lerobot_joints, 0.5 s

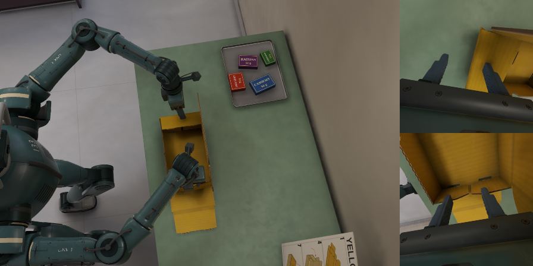R joints 96 8 -88 57 94 -96 -44, 565 -39 875, -1 0 -100, 100 6 -1, 55. L joints 107 44 -103 82 103 -79 41, 559 240 888, 15 -14 -98, 6 -99 15, 66. Torso joints 247. Base. Camera 603 -391 2215, 1 37 -93, 100 -7 -2
{"right_j1.pos": 95.6, "right_j2.pos": 7.8, "right_j3.pos": -88.1, "right_j4.pos": 56.6, "right_j5.pos": 93.8, "right_j6.pos": -95.9, "right_j7.pos": -44.2, "right_grip.pos": 50, "left_j1.pos": 106.7, "left_j2.pos": 44.2, "left_j3.pos": -103.3, "left_j4.pos": 82.2, "left_j5.pos": 103.3, "left_j6.pos": -78.7, "left_j7.pos": 40.6, "left_grip.pos": 60, "t1.pos": 247.2, "forward.pos": 0.0, "left.pos": 0.0, "turn_left.pos": 0.0}

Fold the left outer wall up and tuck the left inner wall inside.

{"right_j1.pos": 94.4, "right_j2.pos": 8.0, "right_j3.pos": -88.8, "right_j4.pos": 57.2, "right_j5.pos": 93.1, "right_j6.pos": -94.5, "right_j7.pos": -43.9, "right_grip.pos": 50, "left_j1.pos": 109.4, "left_j2.pos": 40.6, "left_j3.pos": -107.5, "left_j4.pos": 94.6, "left_j5.pos": 87.4, "left_j6.pos": -72.5, "left_j7.pos": 59.1, "left_grip.pos": 60, "t1.pos": 246.8, "forward.pos": 0.0, "left.pos": -0.1, "turn_left.pos": 0.0}
